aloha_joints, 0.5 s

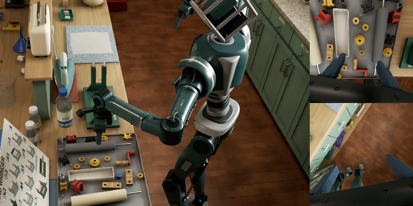R joints 134 75 -107 130 -77 93 -125, 356 -289 1193, 26 1 -96, 0 -100 -1, 110. L joints 94 107 -94 111 -91 87 -145, 295 529 1047, 6 0 -100, 51 -86 3, 72. Torso joints 484. Base. Camera -415 1521 2286, 33 -68 -65, -86 -50 9
[1.648, 1.860, -1.642, 1.934, -1.593, 1.517, -2.534, 0.65, 2.337, 1.309, -1.871, 2.276, -1.349, 1.621, -2.185, 1.00, 0.484, 0.000, 0.000, 0.000]

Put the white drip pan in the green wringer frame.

[1.642, 1.836, -1.787, 1.640, -1.599, 1.419, -2.627, 0.65, 2.336, 1.311, -1.872, 2.278, -1.351, 1.620, -2.185, 1.00, 0.484, 0.000, 0.000, 0.000]
